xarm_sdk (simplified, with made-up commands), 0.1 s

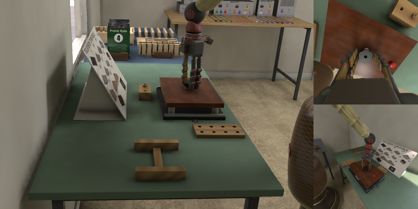R 613 -144 98, 0 0 -100, 72 -70 0, 54. Base. Camera 381 1252 577, 23 -89 -38, -96 -27 4
arm.set_servo_cartesian([613.1, -143.9, 97.7, -180.0, 0.1, 45.8])
arm.set_gripper_position(350)
base.move(0.0, 0.0, 0.0)

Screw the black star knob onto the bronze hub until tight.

arm.set_servo_cartesian([612.8, -144.5, 98.0, -179.9, 0.1, 74.8])
base.move(-0.1, 0.0, 0.0)
